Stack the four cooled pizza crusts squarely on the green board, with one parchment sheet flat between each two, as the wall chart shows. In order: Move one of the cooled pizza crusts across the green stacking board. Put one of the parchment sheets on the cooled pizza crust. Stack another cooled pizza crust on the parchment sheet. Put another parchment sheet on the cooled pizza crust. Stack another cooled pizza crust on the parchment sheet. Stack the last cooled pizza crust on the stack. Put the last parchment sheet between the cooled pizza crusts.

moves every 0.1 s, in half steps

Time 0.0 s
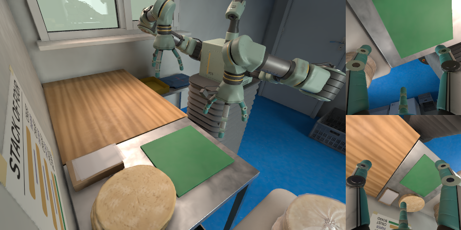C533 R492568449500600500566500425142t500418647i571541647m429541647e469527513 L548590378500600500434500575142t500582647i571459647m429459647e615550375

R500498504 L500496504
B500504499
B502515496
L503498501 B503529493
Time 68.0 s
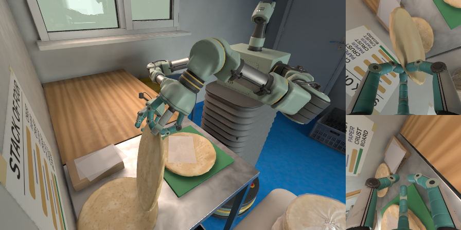C533 R469622408442556441538583541022t500481647i516510646m484510647e478591508 L489575342443580480575560526001t500514633i505497633m495497633e588555352

R606502456514474488500
R605502454514474488500
R606502453514474488500
R606502453514474488500
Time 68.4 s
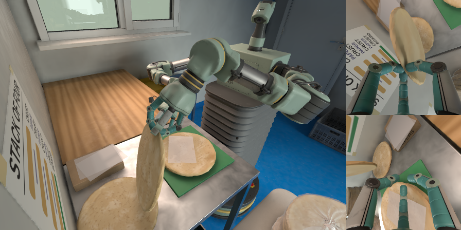C533 R487623399456564438536577553022t500481647i516510646m484510647e479589497 L489575342443580480575560526001t500514633i505497633m495497633e588555352

R606500456513474489500
R600504459513474489500
R571524471508482494500
R536544487
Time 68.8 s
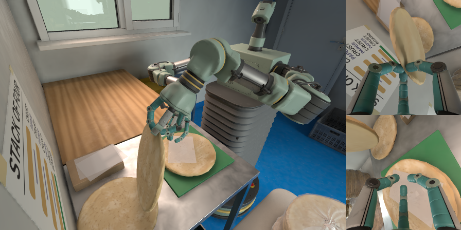C533 R504624392469571437531570564022t500481647i516510646m484510647e482587486 L489575342443580480575560526001t500514633i505497633m495497633e588555352

R510550497502498499500
R504538503
R513518500
R526506498
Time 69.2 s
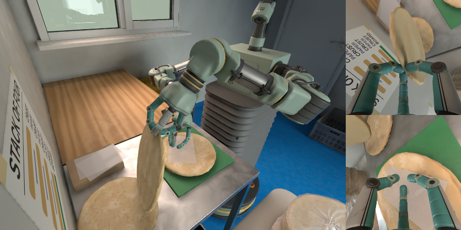C533 R506632391470572437531570565021t500481647i516509646m484509646e484592485 L489575342443580480575560526001t500514633i505497633m495497633e588555352

R536500496
R538500495i500501500
R526496498m498501501
R516490501m498502501
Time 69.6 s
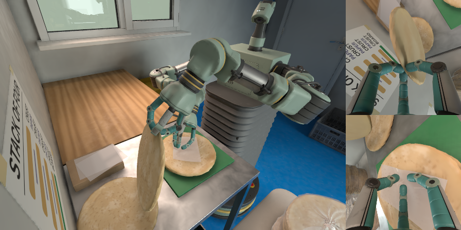C533 R511632390470572437531570565020t500481647i517508646m485508646e485592481 L489575342443580480575560526001t500514633i505497633m495497633e588555352

R504462503i499502501
R496438504m498502501
R462432519495508503500m499500500e483466524
R424448536490518507500
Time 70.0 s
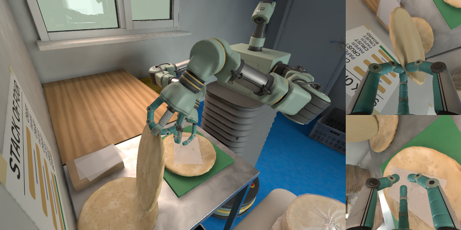C533 R510624390469571437531570564022t500481647i516510647m483510647e484586481 L489575342443580480575560526001t500514633i505497633m495497633e588554352

R395464550487524511500i500499499m501499500
R386468553486526512500
R386468553486526512500
R386470550486526512500
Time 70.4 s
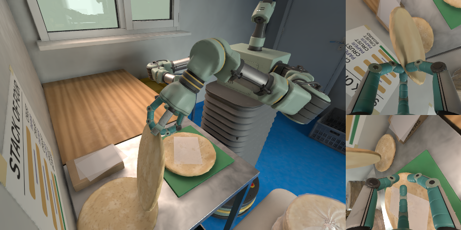C533 R491618399455564437535577553021t500481647i516509646m484509647e479586495 L489575342443580480575560526001t500514633i505497633m495497633e588554352

R396484547487524511500
R405498543489522510500
R412508539489520510500
R414512538488520508500
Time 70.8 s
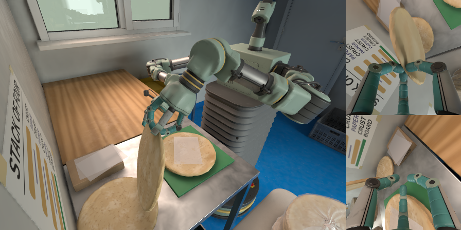C533 R473617406443557440537582543021t500481647i516509646m484509647e478587506 L489575342443580480575560526001t500514633i505497633m495497633e588554352

R414512538490520507500
R414512538490520507500
R414512538491520509500
R422512537489520510500
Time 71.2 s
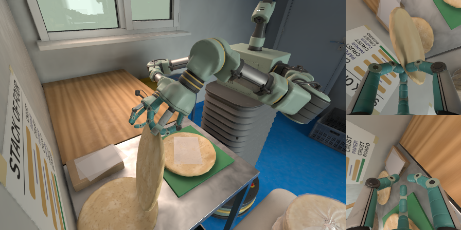C533 R457620413434551444538586533021t500481647i516509646m484509647e478590514 L489575342443580480575560526001t500514633i505497633m495497633e588554352

R446508527
hold
hold
hold
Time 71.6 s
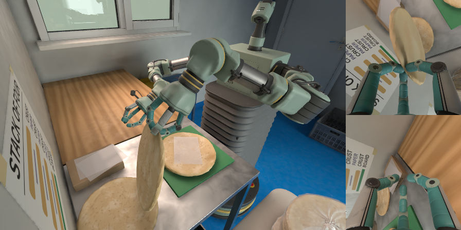C533 R450621417430547447538588528021t500481647i516509646m484509647e478592517 L489575342443580480575560526001t500514633i505497633m495497633e588554352

hold
hold
L504496507499510498500
L507496514499520498500
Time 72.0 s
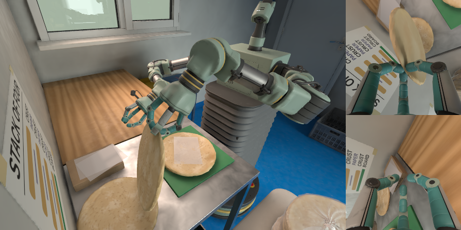C533 R450621416430547447538588528021t500481647i516509646m484509647e478592517 L489575342443580481576560524001t500514633i505497633m495497633e588554352

L511496526499526498500
L513496536499528498500
L517496552499528498500
L521496568500530496500
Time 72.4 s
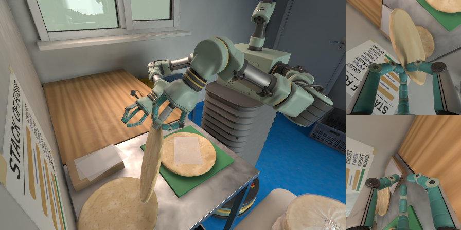C533 R450621416430547447538588528021t500481647i516509646m484509647e478592517 L491575349442581491580559511001t500514633i505497633m495497633e589556351

L526496588500530496500
L529496602500530496500
L533496615501528497500
L533496620501528497500
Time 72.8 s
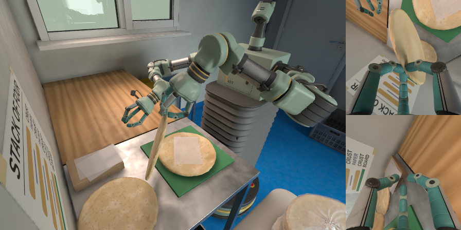C533 R450621416430547447537588528021t500481647i516509646m484509647e478592517 L495575367443582501582557496001t500514633i505497633m495497633e591555350

L533496620501528497500
L532498614500530496500
L529498602500530496500
L526498588500530496500
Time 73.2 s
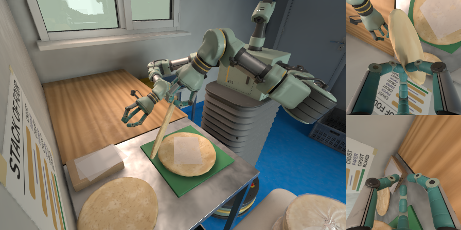C533 R450621416430547447537588528021t500481647i516509646m484509647e478592517 L501575386446584510582555482001t500514633i505497633m495497633e590554350

L521496568501528497500
L517496552501528497500
L512496537501530497500
L508496525501528497500
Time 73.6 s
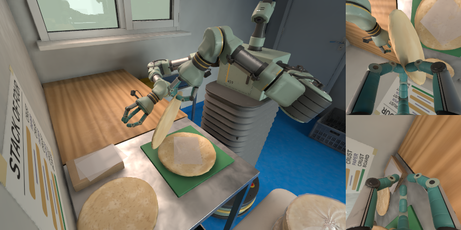C533 R450621416430547447538588528021t500481647i516509646m484509647e478592517 L503575396450585519578553468001t500514633i505497633m495498633e588554352

L505496515501520497500
hold
hold
hold
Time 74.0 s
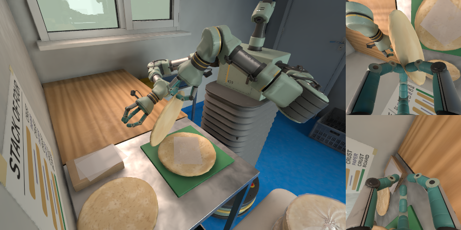C533 R450621416430547447538588528021t500481647i516509646m484509647e478592517 L503575397452585523577553463001t500514633i505497633m495498633e587554352

hold
hold
hold
hold
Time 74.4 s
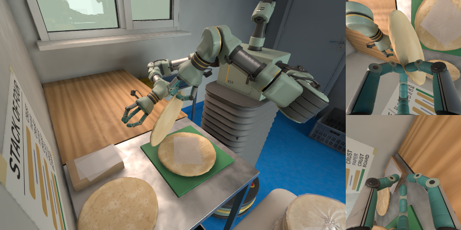C533 R450621416430547447538588528021t500481647i516509646m484509647e478592517 L503575397452585523577553463001t500514633i505497633m495498633e587554352

hold
L508508498
L516520492
L538530481
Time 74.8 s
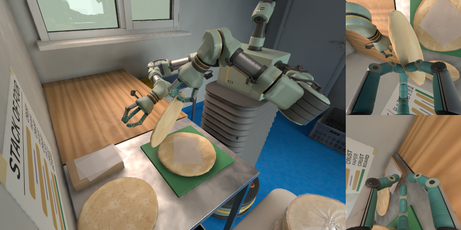C533 R450621417430547447538588528021t500481647i516509646m484509647e478592517 L505577396452585523577553463001t500514633i505497633m495498633e588555351

L562534471499500498500
L582540463496500493500
L591548459495500489500e566532467
L589560460493500486500e566530471
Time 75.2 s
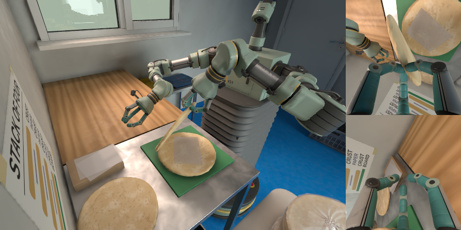C533 R450621416430547447537588528021t500481647i516509646m484509647e478592517 L518585390456587521579549462001t500514633i505498633m495498633e599560345

L582568463492500484500e564532475
L575576467492500484500e555534479
L567580469492500484500
L560588472494500487500
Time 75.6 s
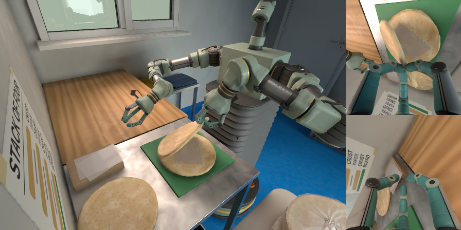C533 R450620416429547447537588528021t500481647i516509646m484509647e478591517 L531599383464592516583540460001t500514633i505498633m495498633e610565341

R503500501 L555596477
L547602481
L538602483
L530598487t500482487
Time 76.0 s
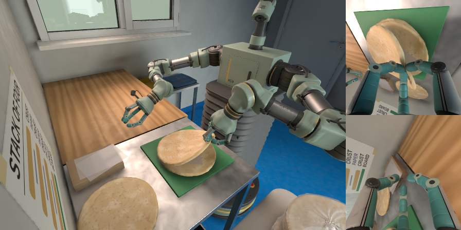C533 R450621416430547447537588528021t500481647i516509646m484509647e478591517 L539617379466593516584538460001t500515633i505498633m495498633e619576339

L522588491
L516576496
R501498497 L510562497t500482486i478511479m522512478
R504506476500494500500 L506536499t500487490i485507486m514508485
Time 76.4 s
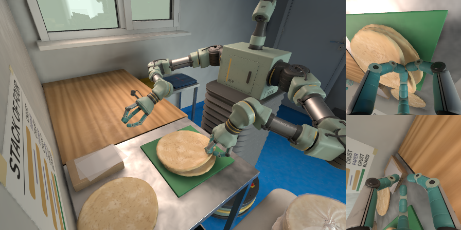C533 R450621416430547447537588528021t500481647i516509646m484509647e478591517 L541630378465593516583538460001t500515634i505498632m495498633e625586340

R508514449500488500500 Lt500492495i496501495m504502494
R512522429500482500500 L503498501499500498500t500505498i512492500m488492500
R513524427500482500500 L506496499t500497498i507496501m494496501
R510524439500484500500 L511494495t500505498i515492502m485492502
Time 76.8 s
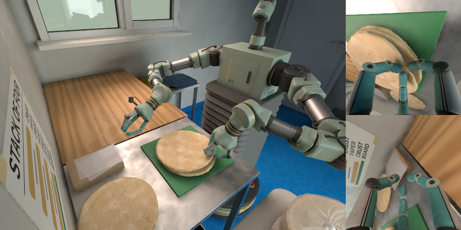C533 R452625404435547440535588532021t500481647i516509646m484509647e479593510 L542631378466593516584537460012t500518634i510493631m489493632e625587340

R508520453498488501500 L518494491t500513498i521489501m479489500
R507520465498490501500 L531496487t500519499i525487500m477488499
R506520468500492500500 L539500485t500513500i513493500m489494500e541508497
R506522468500492500500 L526506489t500504501i502499500m498499500
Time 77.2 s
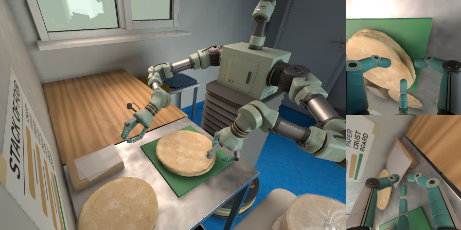C533 R453629397439547436533588534021t500481647i516509646m484509647e480595505 L547631375466593515584537460055t500534633i532482632m469482632e631586340

R506520468500492500500 L504508500
R504512478 L480504510t500498500
L466502517
L465498520m501500500
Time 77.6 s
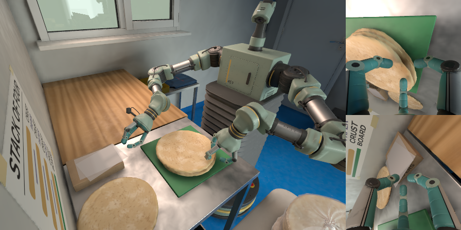C533 R453632393441547435532588535021t500481647i516509646m484509647e481596501 L544632376466593516584537460049t500532633i528484632m471484632e629588340

L471496519
L484496513
L494494505t500501502i502499504m498499504
L503484501t500502502
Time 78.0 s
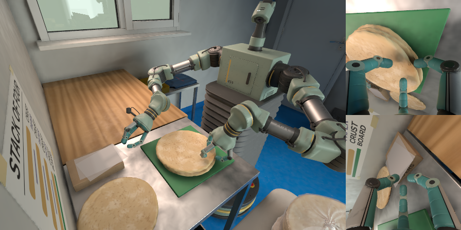C533 R453632393441547435532588535021t500481647i516509646m484509647e481596501 L541632378466593516584537460051t500533634i529483634m471483634e624588340

L508466498500498500500t500502503i503498505m497498505
L511438499501486502500t500506508i506496508m494497508
L503420496499474503500t500504505i502498503m498499503
L470434481499462503500t500508509i506497508m494497508
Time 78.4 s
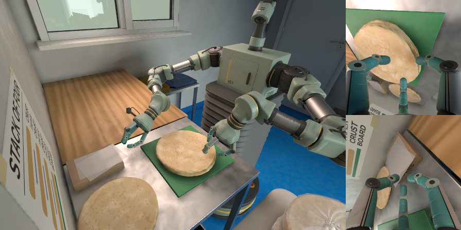C533 R453632393441547435532588535021t500481647i516509646m484509647e481596501 L542622377464592512587538468062t500538641i534480641m466481641e625582339

L436464462499456503500t500506506i504498506
L411490446501454502500
L402500442500454504500
R501498502 L402500442500456504500
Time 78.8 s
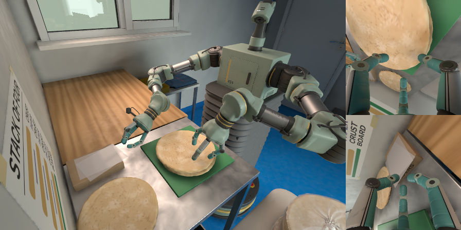C533 R453632393441547435532588535021t500481647i516509646m484509647e481596501 L527620367461592502592539493072t500544646i538478647m462478646e615579340

L402498442498454505500
L404498443498454505500
L403500441497454504500
L407510444497456504500
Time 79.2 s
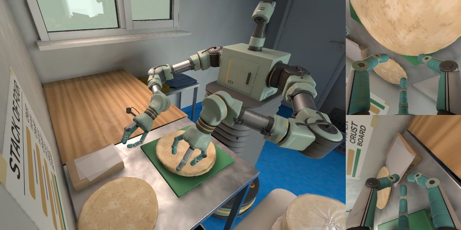C533 R453632393441547435532588535021t500481647i516509646m484509647e481596501 L509620357460591491589541518072t500544646i538478647m462478646e602578344

L408522445497458504500
L411532448498460505500
L413536447498460505500
L413534447498460505500
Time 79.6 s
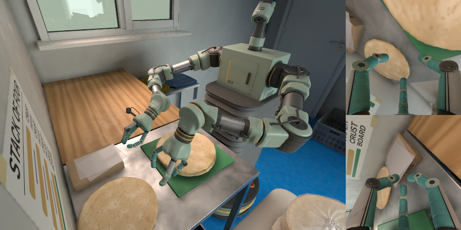C533 R453632393441547435532588535021t500481647i516509646m484509647e481596501 L493626347462591481582542539072t500544646i538478647m462478646e588580351

L420532451497462504500
L445522467499472503500
hold
L496502497
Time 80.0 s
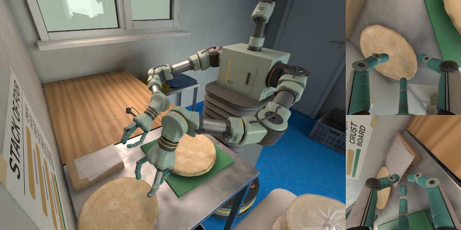C533 R453632393441547435532588534021t500481647i516509646m484509647e481596501 L484630341465590475574543551072t500544646i538478647m462478646e576581359

L503498501
hold
hold
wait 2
R493506490500498500500 L498516501501500497500
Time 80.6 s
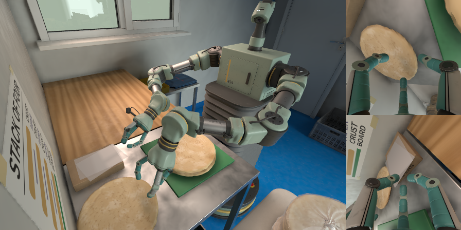C533 R453632393441547435532588534021t500481647i516509646m484509647e481596501 L484630341464590475574544551072t500544646i538478647m462478646e576581359

R483516479500496500500 L495534498504500494500
R479522477 L494542496
R483522479 L492534493
R487514484 L486516489497500504500
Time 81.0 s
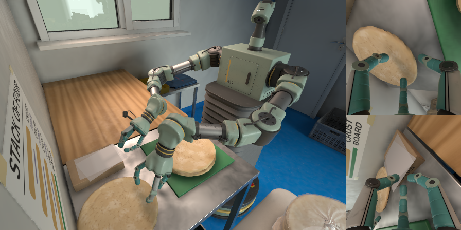C533 R450635389442547434531588535021t500481647i516509646m484509647e481597499 L483636340467591477576540552072t500544646i538478647m462478646e573584362

R487506484t500505500i497498500m504498500 L477502485495500507500
R489498487i496498500m505497500 L475494481494500510500
Rt500505500 L476492483492500511500
Rt500505500i496498500m505497500 L487488488487500518500
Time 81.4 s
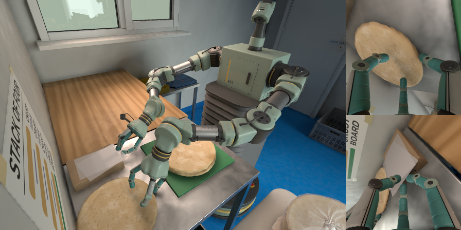C533 R447636387442547434531588535013t500486647i513508646m488507647e482597496 L478637337463589474574545550074t500547647i538478647m462478646e570584364

Ri496498500 L496482497482500527500t500496500
Rt500503499i497498499m504498498 L505480502477500534500t500494500
Rt500505497i494497497m507496496 L508476503475500539500t500492500
Rt500500499i499499500m500500499 L506474504473500540500t500490500
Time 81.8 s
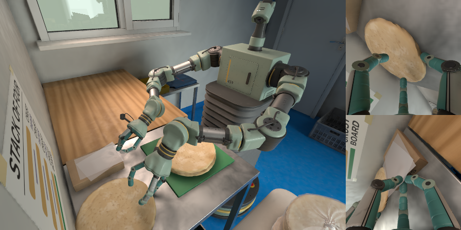C533 R448636387442547433531588535003t500490646i509505646m492504646e482597496 L478634337449578464565562544076t500550647i538478647m462478646e579588358

Rt500499501m499501501 L505474502473500540500t500489500
Rt500501500i499500500m501500500 L504474503471500541500t500488499
R501496502t500503499i497498498m504498498 L504474503471500541500t500489499
R504490503t500504498i496498497 L504474503473500540500t500489499
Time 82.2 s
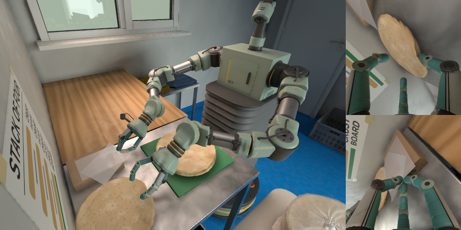C533 R448636387442547433531588535002t500491646i508505645m493504645e482597496 L479629337433558454549581533073t500546647i538478647m462478646e588594354

R504478504i497498499 L504476503474500538500t500490499
R503458501t500502499i498499499 L503478501477500534500
R497436499t500503499i497498499m503498499 L500480500479500530500
R491416491 L496486496487500522500t500498501
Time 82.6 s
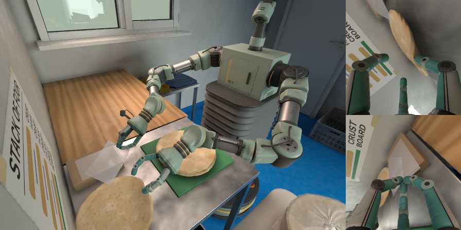C533 R448630387442547433531588535001t500491646i508504645m494504645e481594496 L479625338424539448532592521067t500537645i538478647m462478646e593602354

R488400486 L491494491t500500496i496502495m504502495
R487392482t500502499i498499499m502498499 L489498487497500504500t500502495i496502494m505502494
R487388484500498500500i499499499m501499499 L487502488500500500500t500501494i493504490m507504490
R494388496500490500500t500501500i499500500m501499500 L491502491503500496500t500501495i496502494m504502494
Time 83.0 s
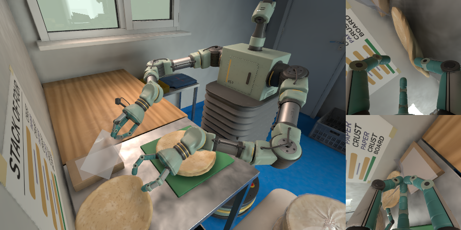C533 R445613384442547433531588535001t500491646i508504646m494504645e479583494 L478624337422534447529594519057t500534639i533481641m467481640e593603354

R503386510500478500500 L495502494504500494500t500497495i493504492m506504493e487482500
R511386521500470500500i500500501m500499500 L498500496504500491500t500494496i494503495m504502495
R514392524500468500500t500501500 L500500500508500489500i493504496m507504496
R511424517500478500500 L503502501511498486500t500496500i491505498m509505498
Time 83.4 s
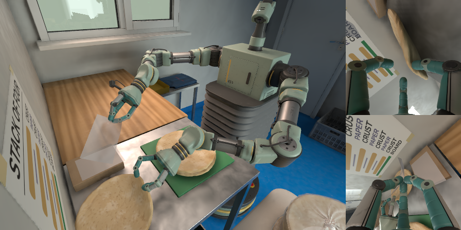C533 R447594386452547426525588539001t500491647i508505646m493504646e477569501 L477625337424540448534592522042t500527631i526485633m474485633e591600354

R506460508 L503500501512498483500t500497502i492505500m511506500
L505500502512498483500t500497502i490506500m510506500
L505498502512500483500t500503501i496503500m504503500
R503498501 L504494503510500488500t500497501i495503500m505503500
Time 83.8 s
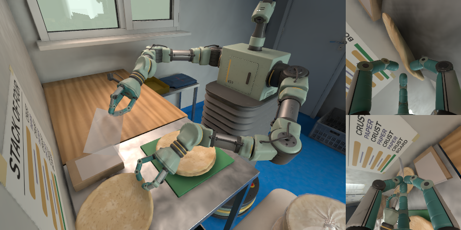C533 R447589387456547423524588541002t500491647i508505647m493504646e477566503 L478626337429551451542586529025t500524632i516491633m484491633e589596353

Li495503500m504503500
L501492502m504502500
Lt500495501i495503500m505503500
Lt500495501i495503500m505502500
